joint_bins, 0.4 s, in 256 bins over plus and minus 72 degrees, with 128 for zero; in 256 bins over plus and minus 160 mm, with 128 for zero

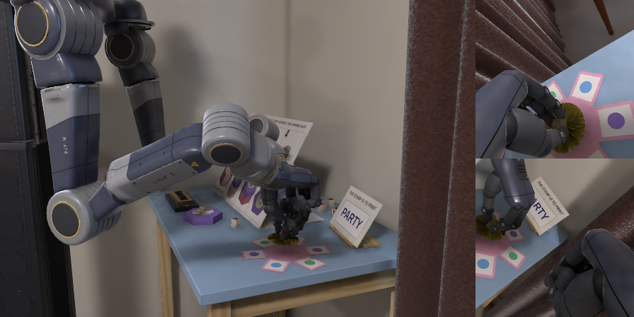R joints 22 7 0 107 47 -89 -58, 450 -196 128, 18 18 -97, 69 68 26, 0, tips 21 44 80, 17 48 125, 6 43 74, -10 40 66, -22 39 60. L joints -11 17 -13 87 26 -74 -38, 451 -25 49, -1 0 -100, -47 88 1, 7, tips 16 -36 124, 22 -59 125, 3 -58 126, -12 -53 122, -28 -55 109. Torso joints 619. Base. Camera 369 -886 369, -1 98 -18, 100 1 -2

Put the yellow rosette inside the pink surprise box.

128 128 128 128 128 128 128 0 128 128 128 128 128 128 128 128 128 128 128 128 128 128 128 128 129 128 125 128 130 128 0 128 132 129 128 127 128 128 128 128 128 128 128 128 128 128 128 128 128 128
